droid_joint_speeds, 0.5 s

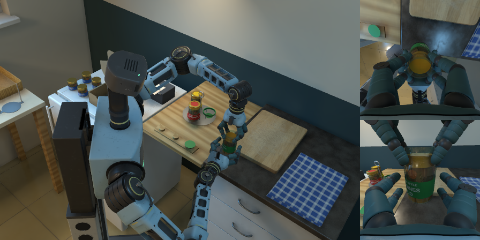R joints 44 30 -75 112 -29 -22 168, 482 120 163, 59 81 0, 81 -59 0, 75, tips 19 -45 131, 19 46 131, -19 46 131, -19 -46 131. L joints 116 33 -104 93 -69 90 21, 486 125 222, 0 0 -100, 81 -59 0, 28, tips 19 22 129, 19 -22 130, -19 -22 130, -19 22 130. Torso joints 705. Base. Camera 135 -880 1158, 10 76 -64, 99 -9 5

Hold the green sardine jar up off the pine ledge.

[0.00, 0.00, 0.00, 0.00, 0.00, 0.00, 0.00, 0.33, 0.000, 0.000, 0.000, 0.000, 0.000, 0.000, 0.000, 0.000, 0.000, 0.000, 0.000, 0.000, 0.00, 0.01, 0.00, 0.01, 0.00, -0.01, 0.00, 0.88, 0.000, 0.000, 0.000, 0.002, 0.000, 0.000, 0.002, 0.000, 0.000, 0.002, -0.002, 0.000, 0.000, 0.000, 0.000, 0.000]
